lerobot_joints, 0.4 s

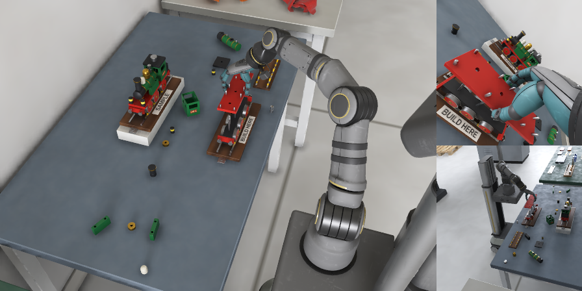R joints 87 32 47 76 6 56 -53, 425 -358 178, 1 0 -100, 100 1 1, 53, tips 13 7 105, 20 72 105, 5 72 105. Torso joints 465. Base. Camera 142 649 1061, 22 -64 -74, -95 -31 -1
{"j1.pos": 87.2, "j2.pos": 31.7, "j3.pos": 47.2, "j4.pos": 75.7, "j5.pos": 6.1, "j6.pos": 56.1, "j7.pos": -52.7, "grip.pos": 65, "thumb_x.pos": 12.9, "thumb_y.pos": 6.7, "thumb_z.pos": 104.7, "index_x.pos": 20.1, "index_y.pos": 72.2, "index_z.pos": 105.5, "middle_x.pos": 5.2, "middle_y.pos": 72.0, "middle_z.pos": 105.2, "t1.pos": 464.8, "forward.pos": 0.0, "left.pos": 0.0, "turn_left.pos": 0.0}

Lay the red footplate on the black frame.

{"j1.pos": 88.5, "j2.pos": 30.2, "j3.pos": 47.7, "j4.pos": 80.7, "j5.pos": 6.3, "j6.pos": 51.0, "j7.pos": -54.6, "grip.pos": 47, "thumb_x.pos": 13.5, "thumb_y.pos": 26.8, "thumb_z.pos": 102.7, "index_x.pos": 18.9, "index_y.pos": 63.4, "index_z.pos": 104.8, "middle_x.pos": 4.8, "middle_y.pos": 61.2, "middle_z.pos": 103.4, "t1.pos": 464.9, "forward.pos": 0.0, "left.pos": 0.0, "turn_left.pos": 0.0}
